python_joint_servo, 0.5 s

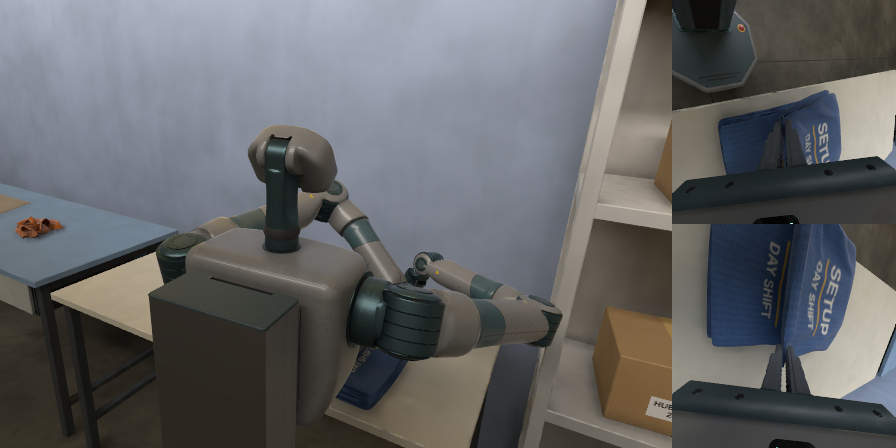R joints 70 34 -78 99 -93 63 -116, 618 -27 935, 3 54 -84, 5 84 54, 7. L joints 102 -14 -119 109 -75 87 111, 378 -14 934, 3 55 -84, 5 83 55, 7. Torso joints 753. Base. Camera -595 -384 1664, 87 37 -32, 41 -91 5
right.servo_j([1.221, 0.590, -1.363, 1.727, -1.615, 1.097, -2.032])
right.gripper.move(0.007)
left.servo_j([1.774, -0.241, -2.070, 1.896, -1.306, 1.527, 1.941])
left.gripper.move(0.007)
torso.move(0.753)
base.move(0.000, 0.000, 0.000)

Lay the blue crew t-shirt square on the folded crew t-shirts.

right.servo_j([1.141, 0.668, -1.344, 1.709, -1.569, 1.035, -2.175])
right.gripper.move(0.006)
left.servo_j([1.648, -0.327, -2.069, 1.738, -1.349, 1.627, 1.934])
left.gripper.move(0.005)
